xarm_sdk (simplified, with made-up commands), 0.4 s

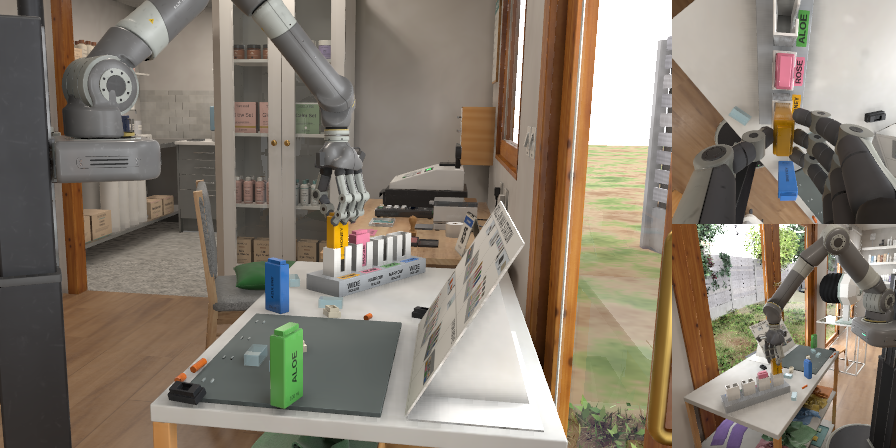R 585 -17 186, 0 -5 -100, 39 -92 5, 21, tips 0 -24 176, 30 20 178, 0 20 178, -30 19 178. Base. Camera -69 -1455 438, 41 90 -17, 91 -41 1
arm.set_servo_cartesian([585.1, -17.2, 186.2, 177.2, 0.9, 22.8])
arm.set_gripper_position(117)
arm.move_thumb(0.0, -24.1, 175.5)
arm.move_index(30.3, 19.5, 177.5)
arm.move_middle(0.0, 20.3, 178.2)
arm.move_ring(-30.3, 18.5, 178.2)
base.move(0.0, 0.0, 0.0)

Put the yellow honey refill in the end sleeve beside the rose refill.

arm.set_servo_cartesian([584.6, -17.6, 137.0, 177.1, 0.8, 22.8])
arm.set_gripper_position(35)
arm.move_thumb(0.0, -2.8, 167.4)
arm.move_index(30.3, 8.6, 173.4)
arm.move_middle(0.0, 6.5, 173.2)
arm.move_ring(-30.3, 5.8, 173.8)
